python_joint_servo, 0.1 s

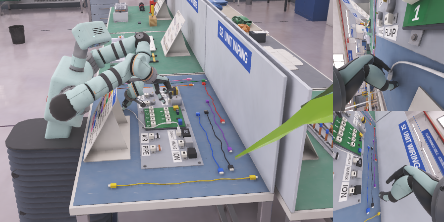R joints 106 117 -60 117 134 -69 -1, 485 -346 1073, 32 -13 -94, 68 72 14, 17, tips 13 19 104, 12 60 105, 6 36 62. L joints 126 40 -113 128 -91 110 -48, 291 157 812, -56 8 -82, -13 -99 -1, 18, tips 12 -18 105, 13 -61 105, 5 -36 62. Torso joints 121. Base. Camera 373 -1736 1660, 7 91 -42, 100 -9 -2
right.servo_j([1.843, 2.042, -1.055, 2.048, 2.341, -1.210, -0.013])
right.gripper.move(0.017)
right.move_thumb(0.013, 0.019, 0.104)
right.move_index(0.012, 0.060, 0.105)
right.move_middle(0.006, 0.036, 0.062)
left.servo_j([2.200, 0.696, -1.969, 2.226, -1.592, 1.913, -0.846])
left.gripper.move(0.018)
left.move_thumb(0.012, -0.018, 0.105)
left.move_index(0.013, -0.061, 0.105)
left.move_middle(0.005, -0.036, 0.062)
torso.move(0.121)
base.move(0.000, 0.000, 0.000)

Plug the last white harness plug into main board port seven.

right.move_index(0.012, 0.059, 0.105)
right.move_middle(0.005, 0.036, 0.062)
left.servo_j([2.211, 0.704, -1.967, 2.224, -1.589, 1.919, -0.859])
left.move_thumb(0.013, -0.018, 0.104)
left.move_index(0.012, -0.061, 0.105)
